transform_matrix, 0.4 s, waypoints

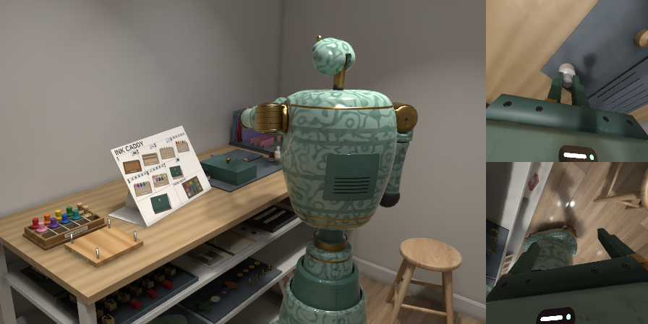R 351 -216 691, 0 0 -100, 0 -100 0, 110. L 596 99 937, 1 1 -100, 25 97 1, 17. Base. Camera -1452 510 1573, 94 -11 -32, -11 -99 2
right matrix: 1.000 0.000 -0.004 0.351 0.000 -1.000 0.000 -0.216 -0.004 0.000 -1.000 0.691; gripper: 0.110
left matrix: -0.967 0.255 0.007 0.596 0.255 0.967 0.005 0.099 -0.005 0.007 -1.000 0.937; gripper: 0.017
base: 0.000 0.000 0.000

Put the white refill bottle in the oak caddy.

right matrix: 1.000 0.000 -0.003 0.351 0.000 -1.000 -0.001 -0.216 -0.003 0.001 -1.000 0.691
left matrix: -0.965 0.262 -0.003 0.500 0.262 0.965 0.002 0.222 0.003 0.001 -1.000 0.987; gripper: 0.000
